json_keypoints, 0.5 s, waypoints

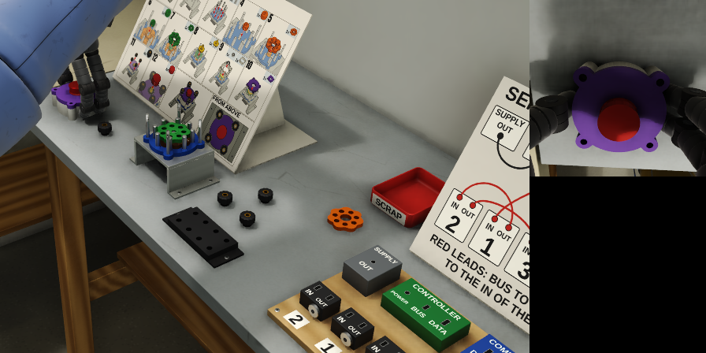R 620 264 23, 0 0 -100, -11 -99 0, 75, tips 0 -49 177, 15 48 178, -15 49 178. Camera -159 -977 832, 60 57 -56, 71 -70 5
{"arm": {"points": [620.0, 264.2, 143.2, 625.6, 311.4, 23.3, 615.2, 217.3, 23.1], "thumb": [0.0, -48.9, 176.5], "index": [15.2, 48.0, 178.1], "middle": [-15.2, 48.6, 178.4]}}

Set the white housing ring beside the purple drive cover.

{"arm": {"points": [620.0, 264.1, 143.2, 626.8, 322.4, 23.3, 613.9, 206.3, 23.0], "thumb": [0.0, -60.6, 176.7], "index": [15.2, 58.3, 178.2], "middle": [-15.2, 58.9, 178.6]}}
